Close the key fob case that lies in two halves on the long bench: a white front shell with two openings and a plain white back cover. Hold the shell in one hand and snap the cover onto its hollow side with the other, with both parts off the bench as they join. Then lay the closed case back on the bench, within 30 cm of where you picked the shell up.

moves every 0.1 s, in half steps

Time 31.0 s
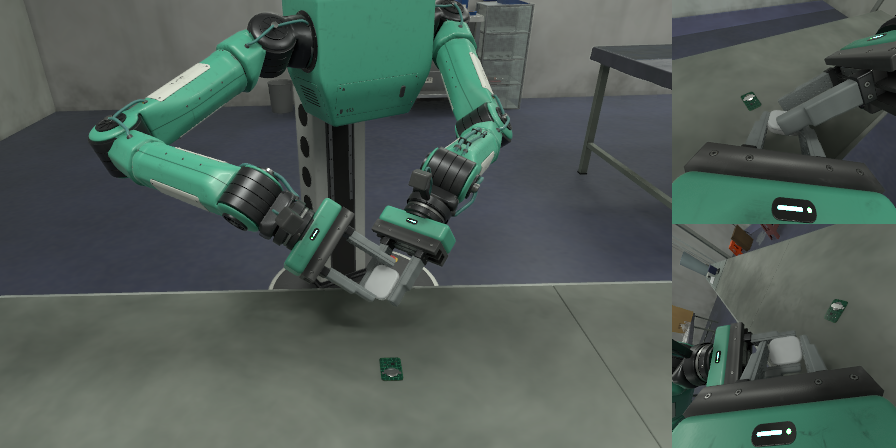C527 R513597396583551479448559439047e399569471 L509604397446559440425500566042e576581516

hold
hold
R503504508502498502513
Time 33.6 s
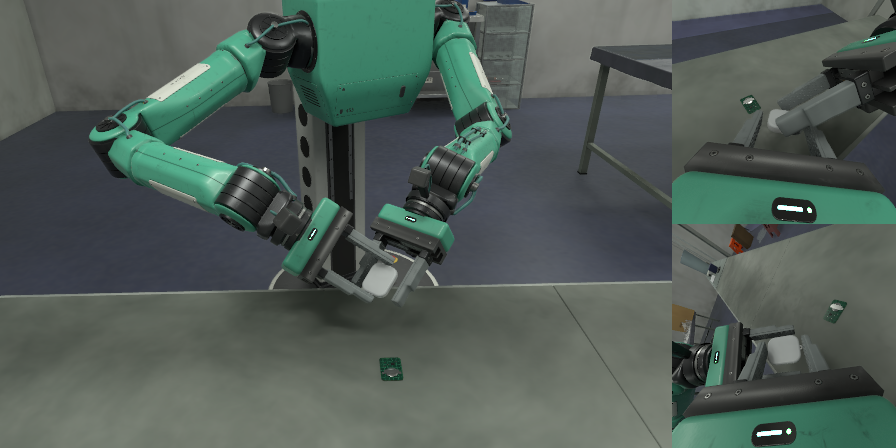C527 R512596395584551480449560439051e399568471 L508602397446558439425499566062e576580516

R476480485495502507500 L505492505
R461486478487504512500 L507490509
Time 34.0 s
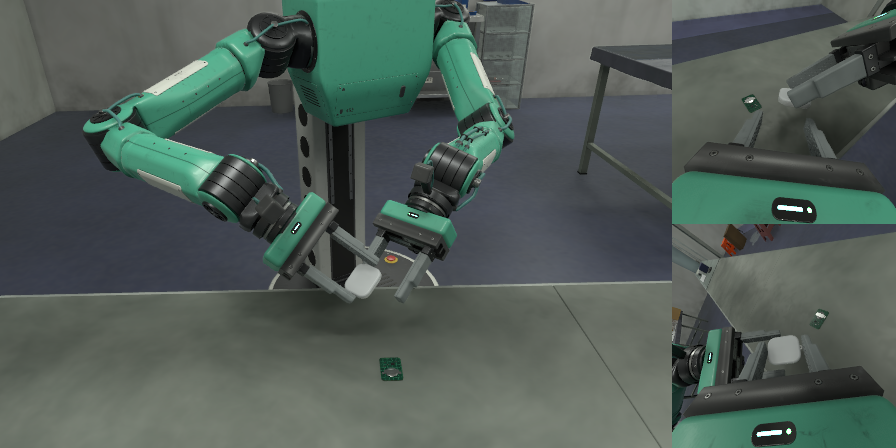C527 R505594391579555474443552436051e396565472 L510601398446558439425499566062e578581516

R434518471475508525500 L517474522
R432518472473508527500 L519472524
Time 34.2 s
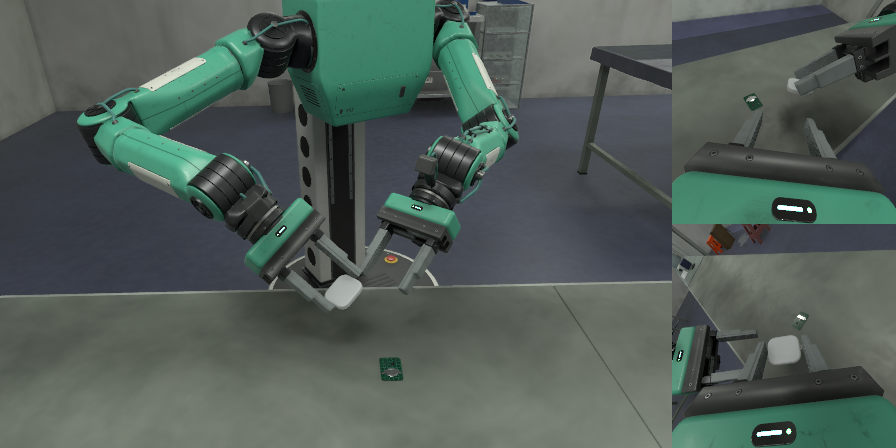C527 R497596387573559467437540434051e393562474 L511598400446558439425500566062e581582517

R432516472473508525500 L519472526
R430516472473510525500 L521472524
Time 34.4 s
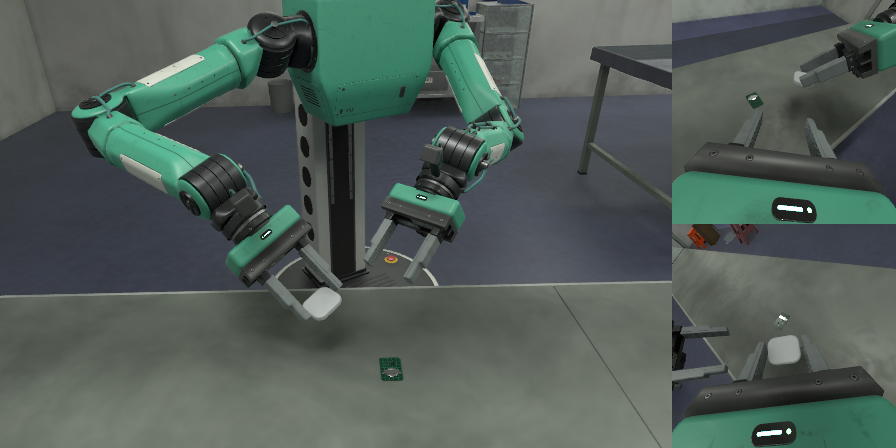C527 R492597385568562460433530432051e391560475 L513596402446558439425500566062e584583518

R430520472475510525500 L519474522
R434526473475508525500 L516476518
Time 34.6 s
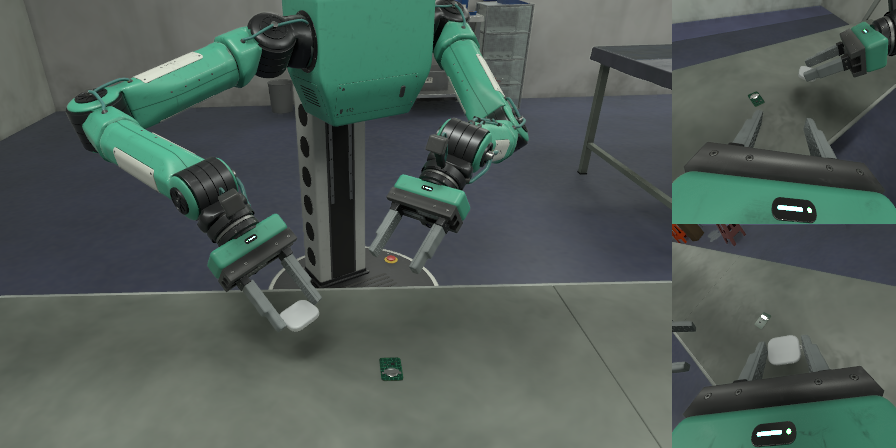C527 R483600381559564450427514433051e388558477 L516593405446558439425500566062e587584519

R447540478480506520500 L512482517
R464550486487504514500 L510484513
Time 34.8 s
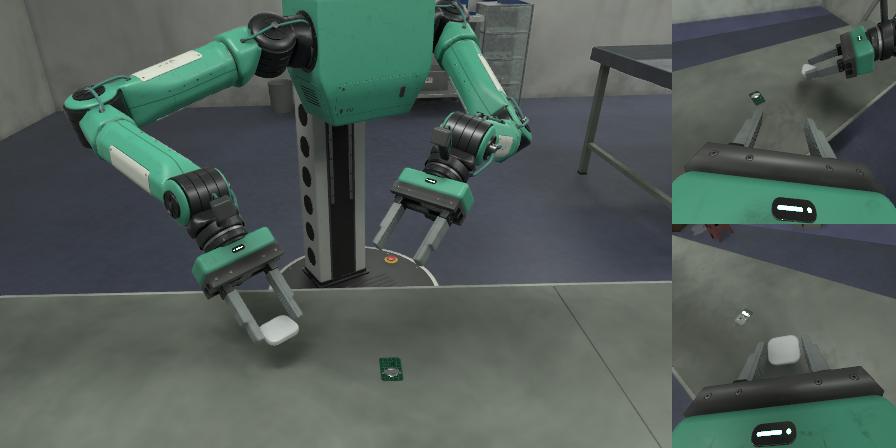C527 R477604378552564444425503434051e387557479 L517591406446558439425499566062e589584520

R483548494493504507500e504512500 L507490509
R496540500e507510495 L505492507
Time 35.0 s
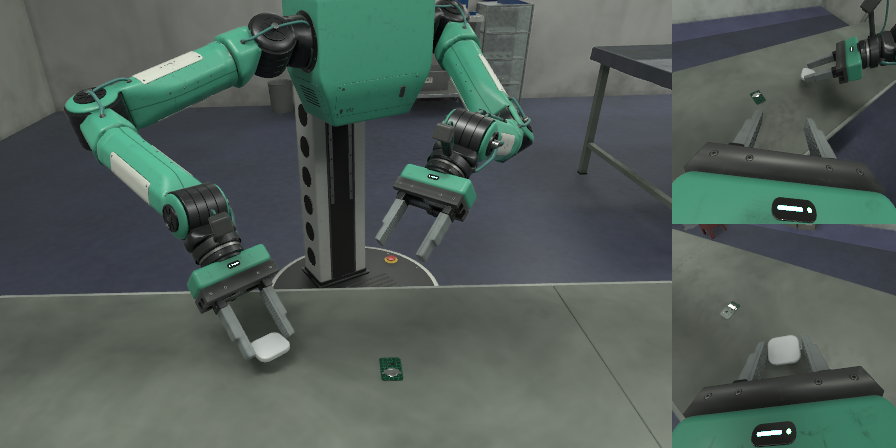C527 R474610377550564442424499435051e387558479 L518590407446558439425499566062e590584520

R500524504 L503494506
R500514504 L503494506
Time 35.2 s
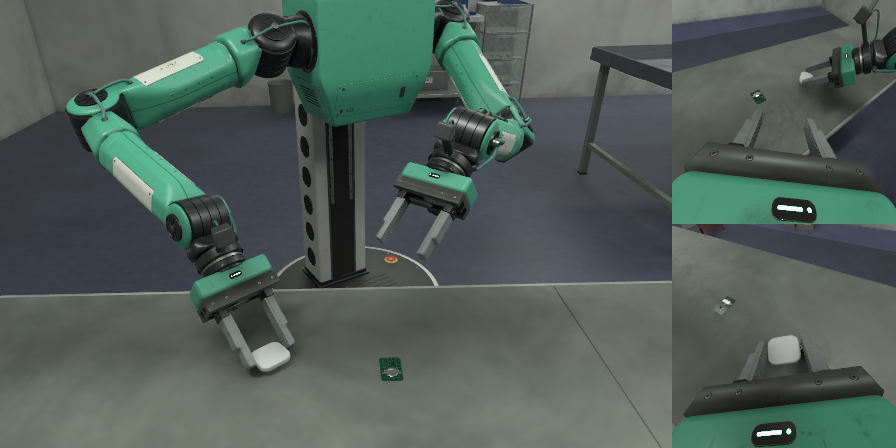C527 R474613377549564441424499435051e387559479 L518590407446558439425499566062e590584520

R500508504 L500496504
R502506502
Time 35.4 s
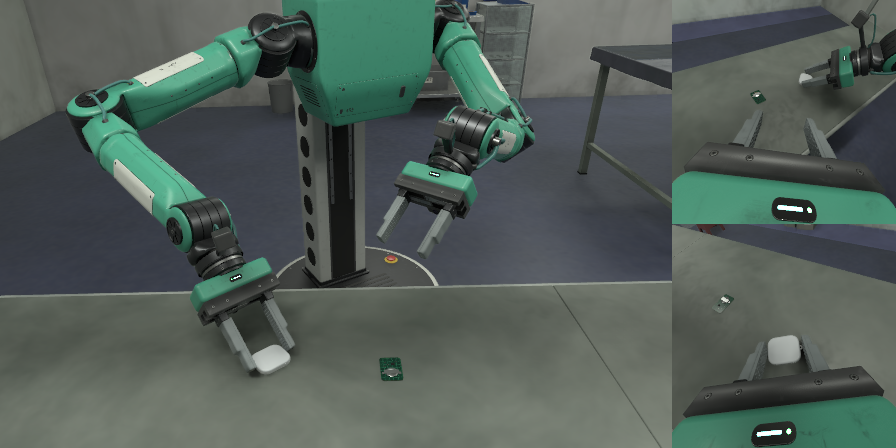C527 R474614377550564441424499435051e387559479 L518590407446558439425499566062e590584520

hold
hold
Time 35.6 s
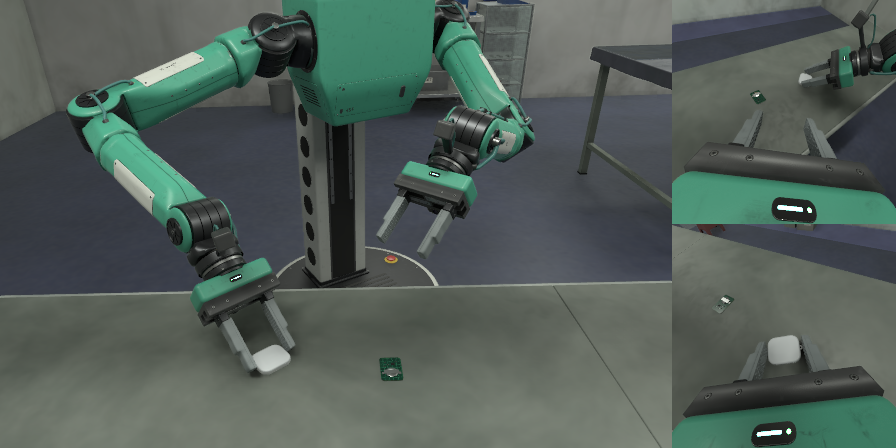C527 R474614377550563441424499435051e387559478 L518590407445558439425499566062e590584520

hold
hold
R500498502500500500500
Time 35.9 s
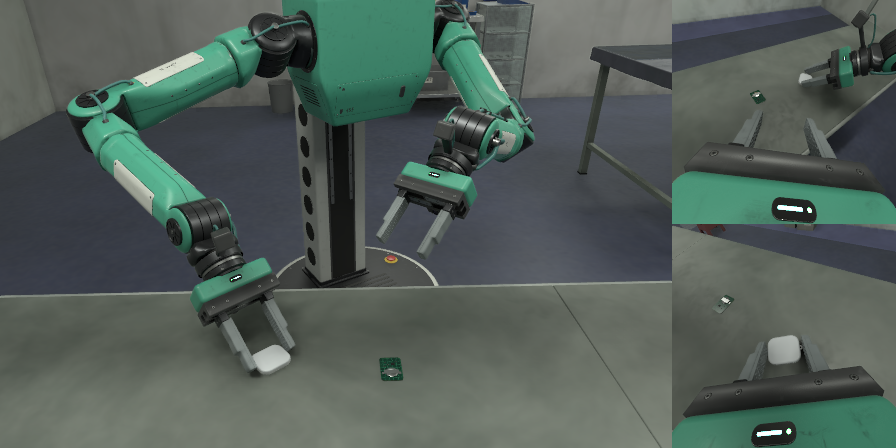C527 R474614377550563441424499435051e387559478 L518590407445558439425499566062e590584520

hold
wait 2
R500496502500500500500
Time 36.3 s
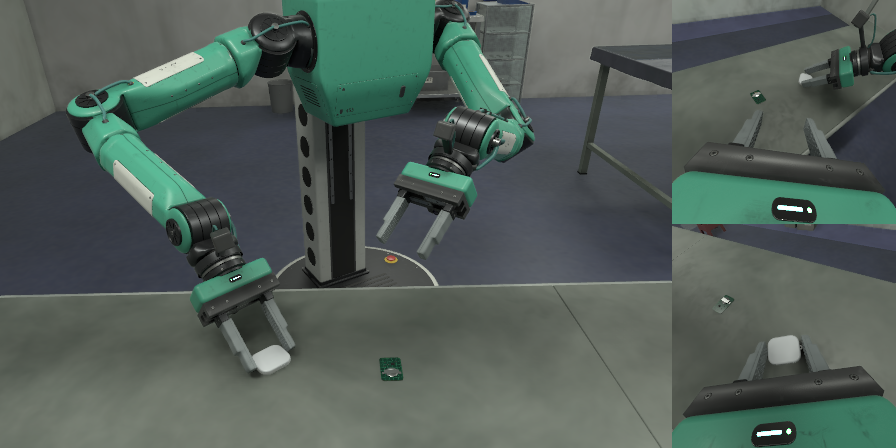C527 R474614377550563441424499435051e387559479 L518590407445558439425499566062e590584520

hold
hold
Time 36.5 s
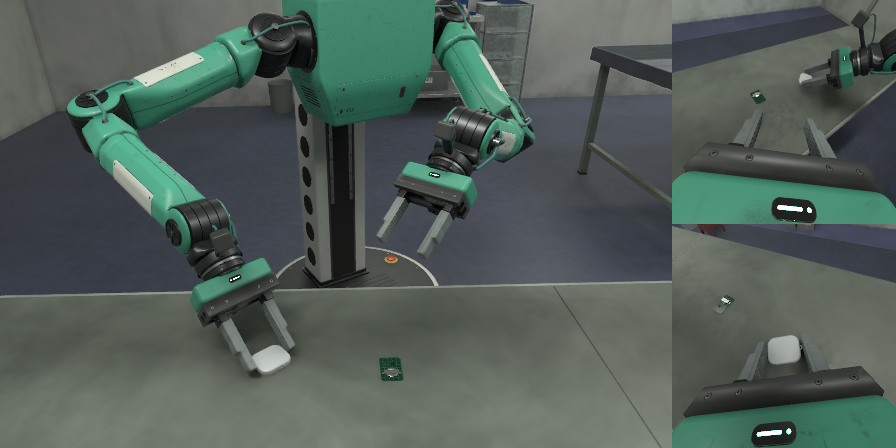C527 R474614377550563441424500435051e387559479 L518590407445558439425499566062e590584520

hold
R502496504500500500515
hold
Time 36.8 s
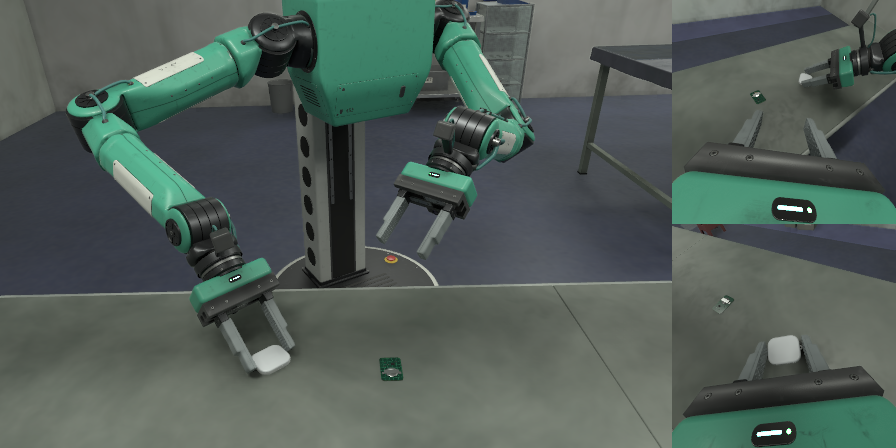C527 R474614377550564441424500435059e387559479 L518590407445558439425499566062e590584520

hold
R500498502
R500496502
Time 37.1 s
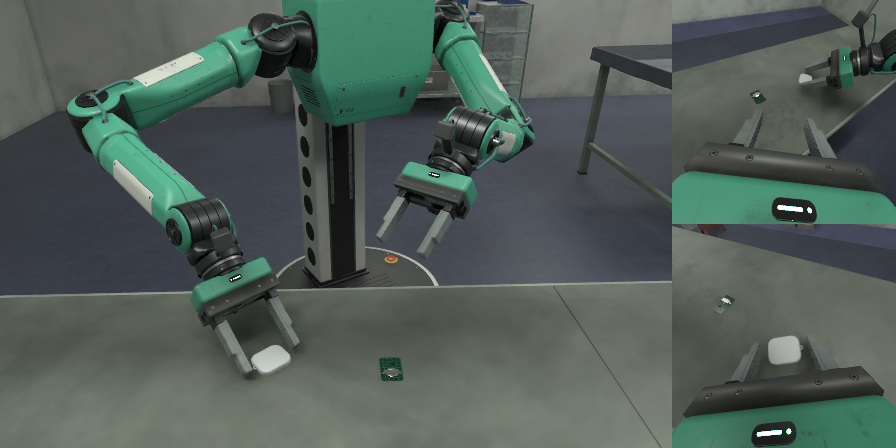C527 R474614377550564441424500435066e387559478 L518590407445558439425499566062e590584520

R498490504
R497482506498500502500
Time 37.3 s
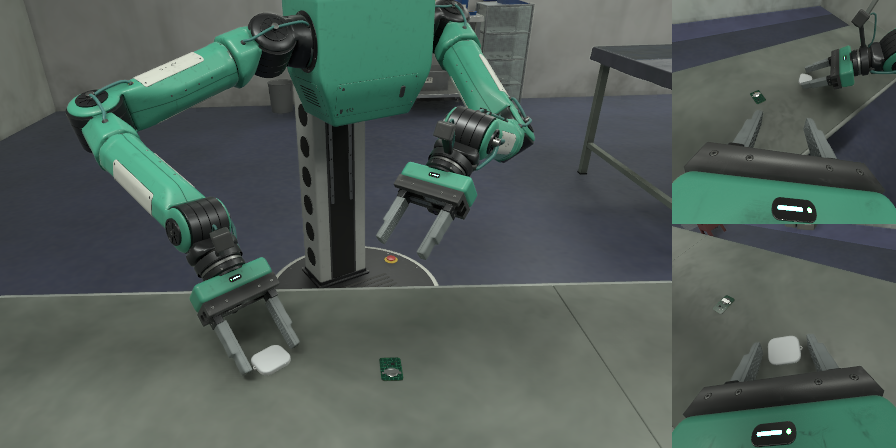C527 R474614377550564441424500435066e387559479 L518590407445558439425499566062e590584520

R493466513
R490452517
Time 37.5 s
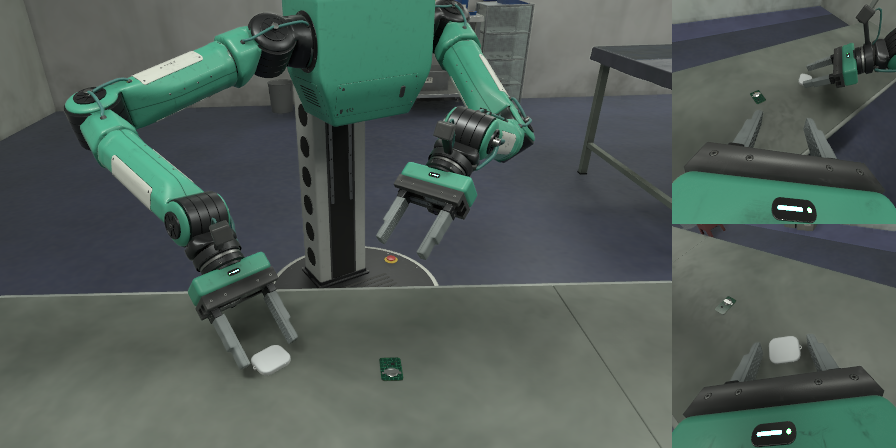C527 R474612377550564441424499435066e386557479 L518590407445558439425499566062e590584520

R479438527
R476436533
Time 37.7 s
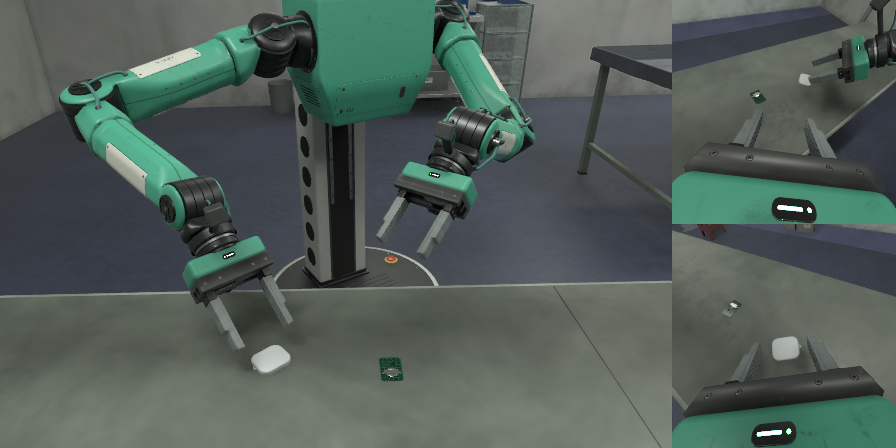C527 R471605380550564441424499435066e383554482 L518590407445558439425499566062e590584520

R477446531
R485460524
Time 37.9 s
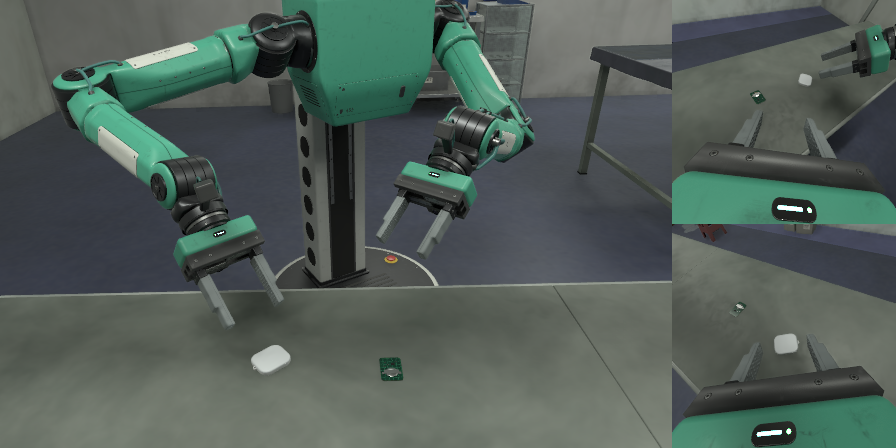C527 R469599383549564441424499435066e380549485 L518590407445558439425499566062e590584520

R490472515
R493482511
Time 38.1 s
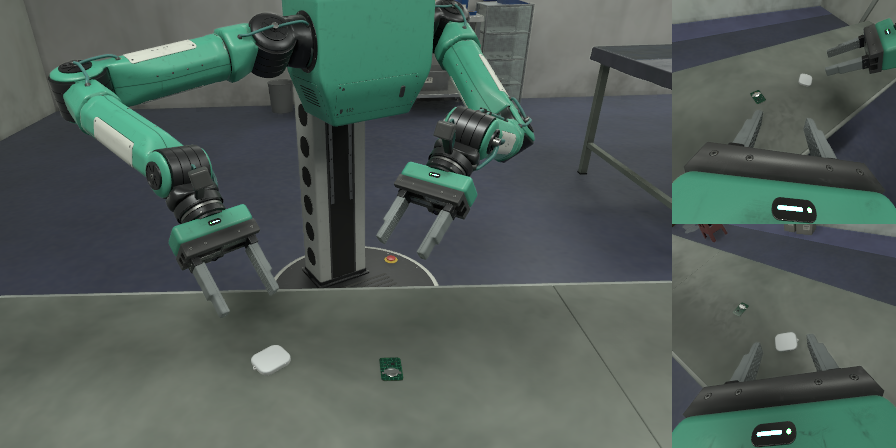C527 R468597385549564441424499435066e378547486 L518590407445558439425499566062e590584520

R497490506
hold
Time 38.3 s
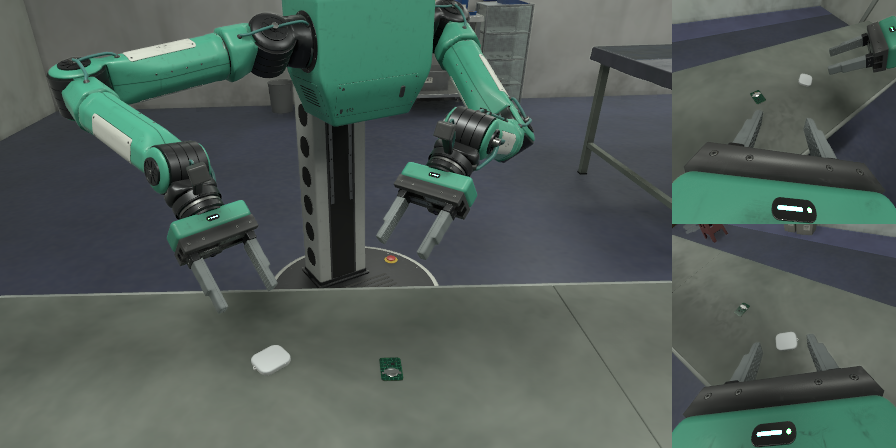C527 R467595386550564441424499435066e378546487 L518590407445558439425499566062e590584520

hold
hold
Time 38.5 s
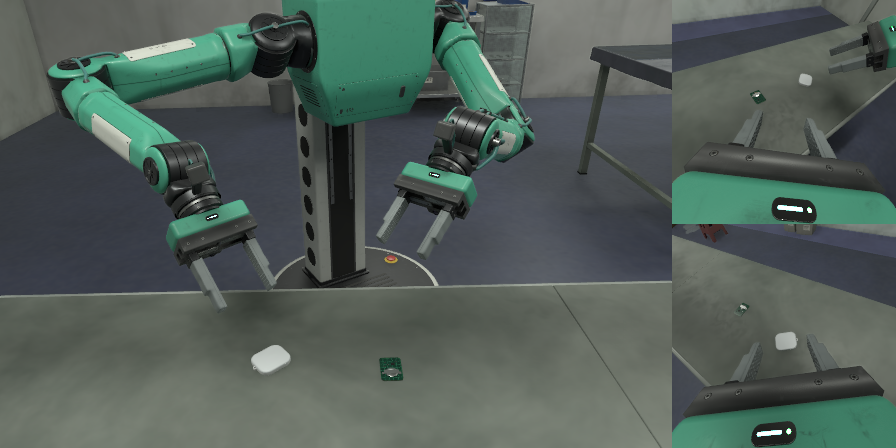C527 R467595385550564441424499435066e378546487 L518590407445558439425499566062e590584520

hold
hold
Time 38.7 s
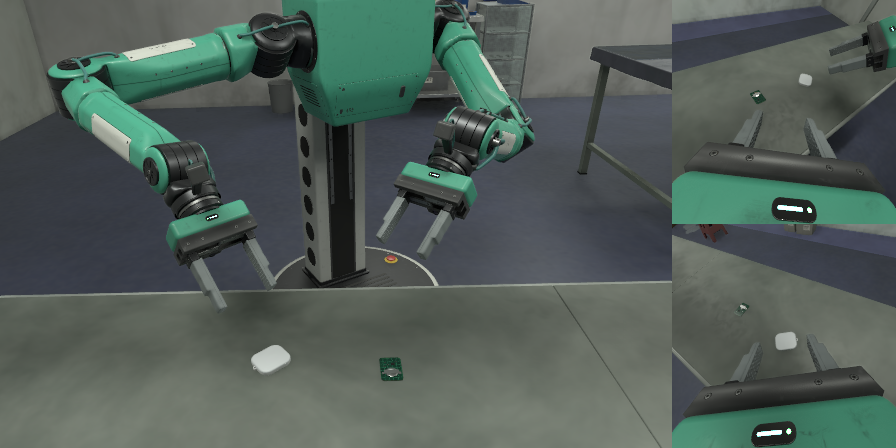C527 R467595385550564441424499435066e378546487 L518590407445558439425499566062e590584520

hold
hold
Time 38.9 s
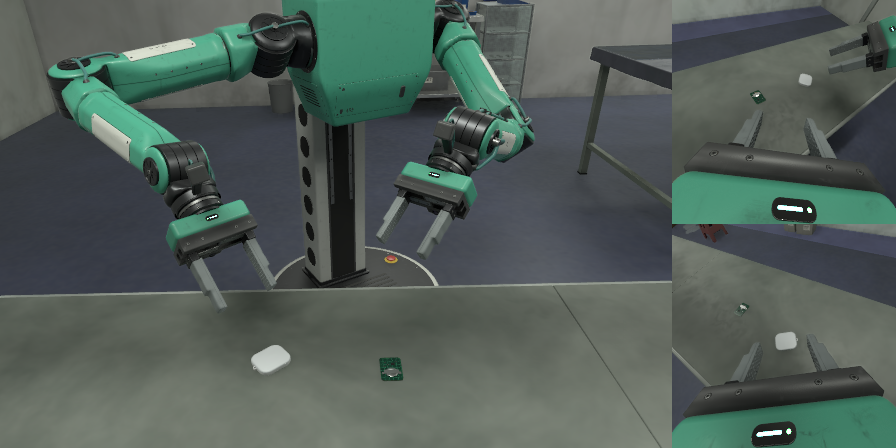C527 R467595385550564441424499435066e378546487 L518590407445558439425499566062e590584520

hold
hold
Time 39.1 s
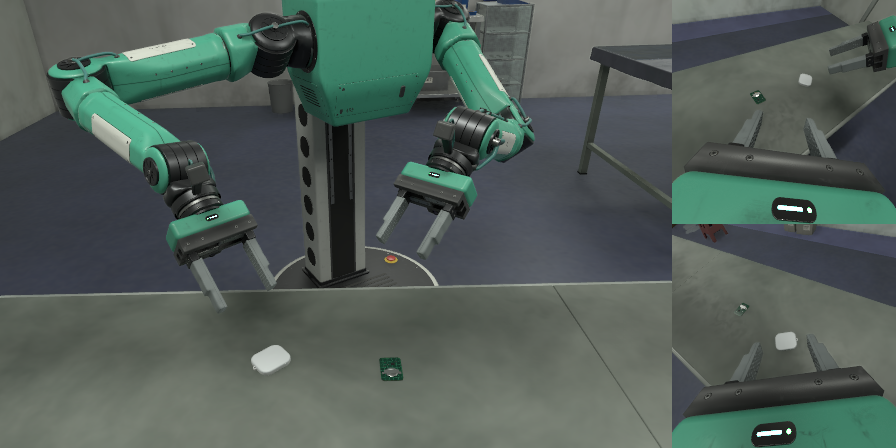C527 R467595385550564441424499435066e378546487 L518590407445558439425499566062e590584520

done
